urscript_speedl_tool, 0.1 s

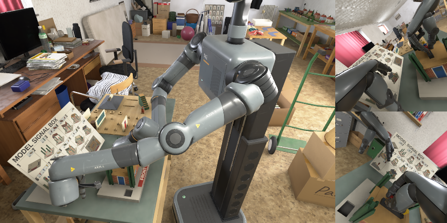R -196 683 608, -6 100 1, -99 -6 12, 1, tips 17 36 123, 24 53 125, 6 55 124, -14 43 56. L -332 674 492, -10 96 25, 34 27 -90, 96, tips 17 13 122, 29 -106 123, 6 -107 125, -18 -107 121. Base. Camera 829, 1 57 82, 100 -1 0

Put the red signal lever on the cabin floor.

speedl(in_tool([0.000, 0.000, 0.000, 0.00, 0.00, 0.00]), a=5) # right
rq_move(255) # right
set_thumb([0.000, 0.000, 0.000]) # right
set_index([0.000, 0.000, 0.000]) # right
set_middle([0.000, 0.000, 0.000]) # right
set_ring([0.000, 0.000, 0.000]) # right
speedl(in_tool([0.000, 0.000, 0.000, 0.00, 0.00, 0.00]), a=5) # left
rq_move(0) # left
set_thumb([0.000, 0.000, 0.000]) # left
set_index([0.000, 0.000, 0.000]) # left
set_middle([0.000, 0.000, 0.000]) # left
set_ring([0.000, 0.000, 0.000]) # left
set_base([0.000, 0.000, 0.00])
